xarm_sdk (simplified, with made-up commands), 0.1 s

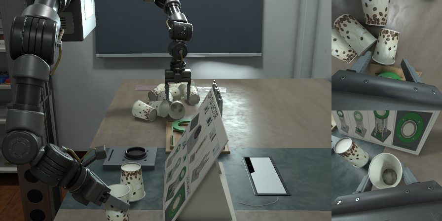R 262 -645 73, 65 36 -67, 50 -87 2, 64. L 470 153 92, 0 0 -100, 100 -6 0, 79. Base. Camera 352 -1556 625, 4 94 -33, 100 -4 -1
right.set_servo_cartesian([262.0, -645.0, 72.7, 178.3, -47.6, 31.2])
right.set_gripper_position(494)
left.set_servo_cartesian([470.1, 152.8, 91.9, 179.8, 0.0, 86.6])
left.set_gripper_position(611)
base.move(0.0, 0.0, 0.0)

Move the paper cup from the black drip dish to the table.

right.set_servo_cartesian([262.1, -645.2, 68.5, 178.2, -47.5, 31.2])
right.set_gripper_position(711)
left.set_servo_cartesian([470.2, 153.0, 91.8, 179.8, 0.0, 86.6])
